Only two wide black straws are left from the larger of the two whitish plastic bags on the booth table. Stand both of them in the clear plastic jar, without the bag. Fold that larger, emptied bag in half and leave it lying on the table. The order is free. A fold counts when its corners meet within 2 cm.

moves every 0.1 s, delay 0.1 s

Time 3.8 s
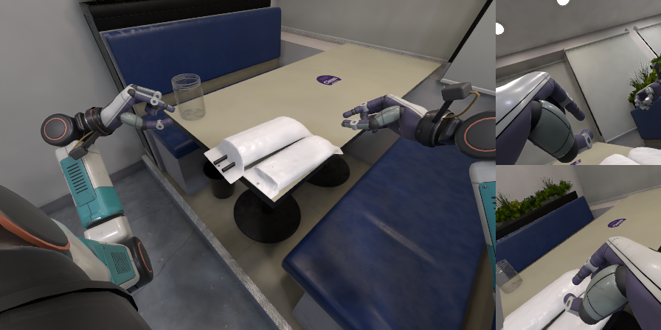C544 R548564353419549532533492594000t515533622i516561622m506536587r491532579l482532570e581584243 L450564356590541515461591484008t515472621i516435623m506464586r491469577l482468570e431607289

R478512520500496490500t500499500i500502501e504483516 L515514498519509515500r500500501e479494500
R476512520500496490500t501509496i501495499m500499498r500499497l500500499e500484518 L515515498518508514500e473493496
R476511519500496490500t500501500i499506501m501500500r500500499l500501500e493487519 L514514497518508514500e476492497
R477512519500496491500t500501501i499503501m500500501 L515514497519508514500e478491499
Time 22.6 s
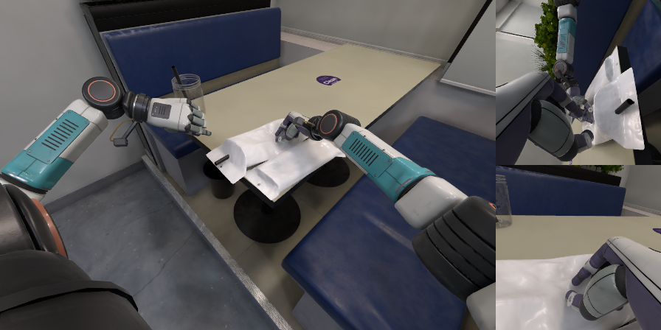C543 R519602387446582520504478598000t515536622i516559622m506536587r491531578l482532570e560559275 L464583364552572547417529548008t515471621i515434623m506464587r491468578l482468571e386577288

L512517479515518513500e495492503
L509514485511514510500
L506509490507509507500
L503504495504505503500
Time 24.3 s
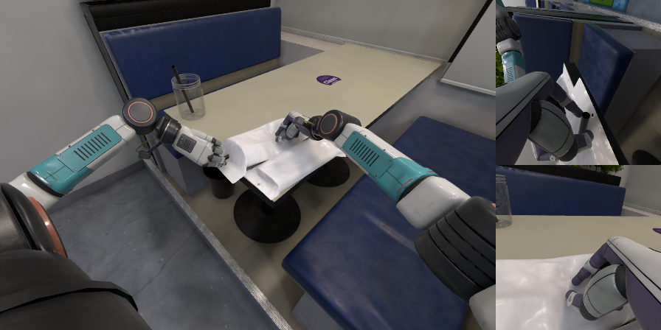C543 R519601387446582520504478598000t515536622i516559622m506536587r491531578l482532570e560559274 L473601359551570550430500572008t515471621i515434623m506464587r491468578l482468571e387576291

Lt500499501i500502500
Lt500496500i501505499
Rt498497501 Li501505499
Lt500495500
Lt500496500i500498500
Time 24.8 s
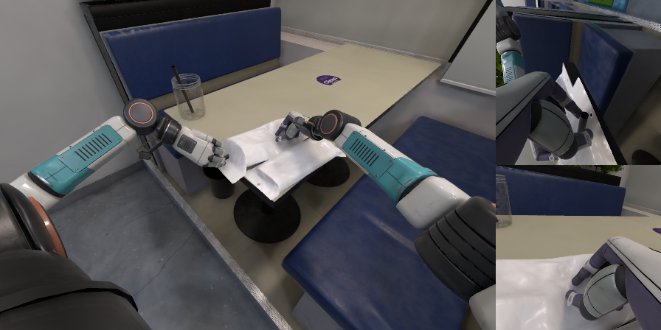C543 R519601387446582520504478598000t515536622i516559622m506536587r491531578l482532570e560559274 L473601359551570550430500572002t515468622i516438622m506464587r491468578l482468571e387576291

Lt500496500i499496501
Lt500496500
Rt497497501 Lt499496500
Lt499496500i500502500
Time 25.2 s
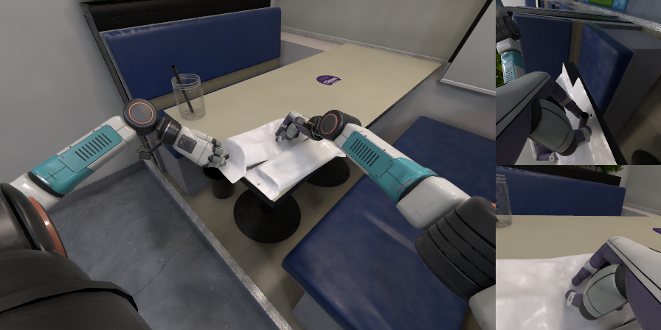C543 R519601387446582520504478598000t515536622i516559622m506536587r491531578l482532570e560559274 L473601359551570550430500572000t515464622i515435623m506464587r491468578l482468571e387576291

Lt500496500i501504499
Lt500496500i501505499
Lt500498500i500503500
R499503500 L500500500t501497498i499500500m500500499l501500500
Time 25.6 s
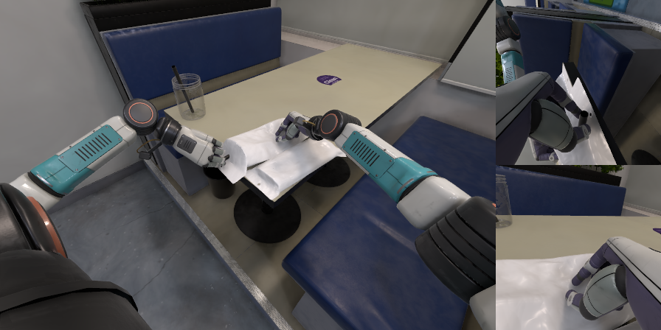C543 R520601387446582520504478598000t514537622i516559622m506536587r491531578l482532570e560559274 L473601359551570550430500572000t515462623i516437622m506464587r491468578l482468571e387576291

R500503500 Lt501493497i500503500m500502496r501501496l501500497
Ll502501496
R500503499t498496502 Lt500493498i501506499m500502496r500501496
Li501506499m500502496r500501496l502501496
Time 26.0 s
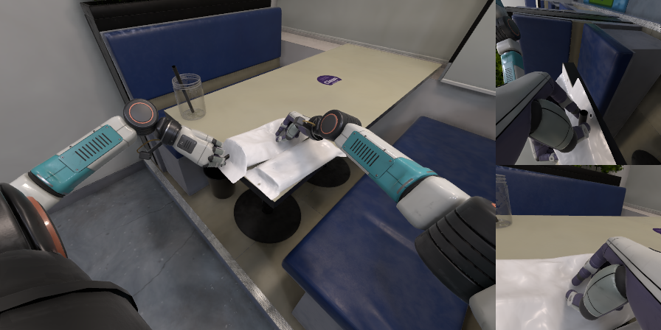C543 R520601387446582520504478598000t515537622i516559622m506536587r491531578l482532570e560559274 L473601359551570550430500572000t515460622i516437622m506464585r492469576l483469567e387576291

Lt500493498m500502496r500501496l501501496
L500500500t500492498m500502496r500501496
Lm500502496r500501496l501500498
Rt497495501 Lm500501496r500501496l501499498
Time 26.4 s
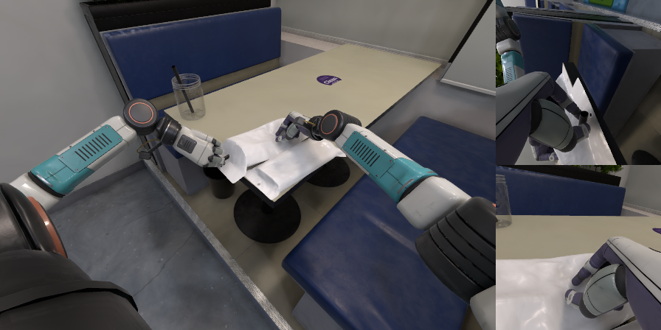C543 R520601387446582520504478598000t516537622i516559622m506536587r491531578l482532570e560559274 L473601359551570550430500572000t515460622i516439622m506465582r492470572l483470563e387576291

hold
Rt496494501 Lt500492497m501501496r500500496l500499499
hold
Rt496494501 Lm501501496
hold
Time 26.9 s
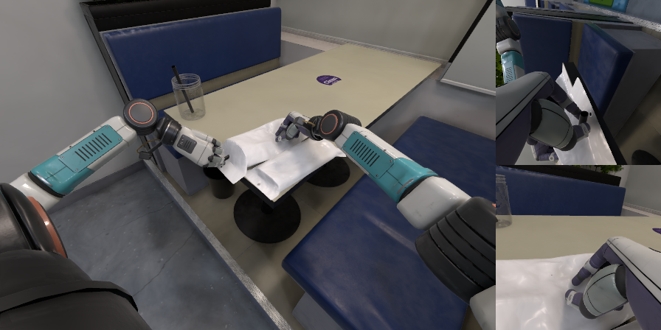C543 R520601387446582520504478598000t516537622i516559622m506536587r491531578l482532570e560559274 L473601359551570550430500572000t515459622i516439622m507466579r492471568l483469560e387576291

Lm500501496r500500497
Rt496494501
Rt496494501
R499503499
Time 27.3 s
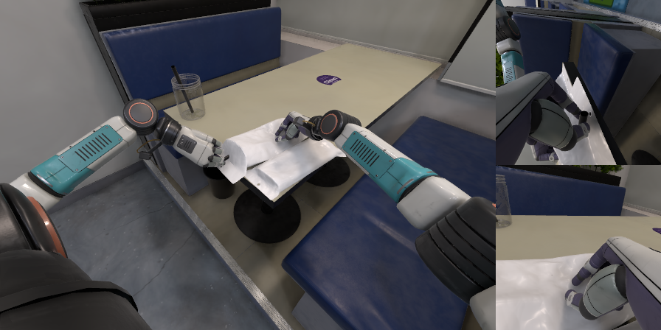C544 R519601387446582520504478598000t516537622i516559622m506536587r491531578l482532570e560559274 L473601359551570550430500572000t515459622i516439622m507466576r492471567l483469560e387576291

hold
R500502500
hold
L498499498
